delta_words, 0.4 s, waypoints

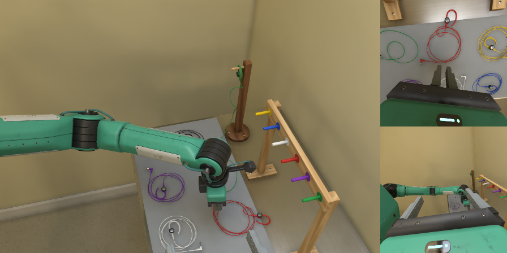R 36 483 228, -26 10 96, 96 12 25, 110. L 84 890 553, 11 99 0, -2 0 -100, 12. Camera 977, 0 72 69, 100 -1 0

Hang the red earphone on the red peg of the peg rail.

R near 1 tipaway 0 L right 85 down 51 away 6 cw 2 tipleft 4
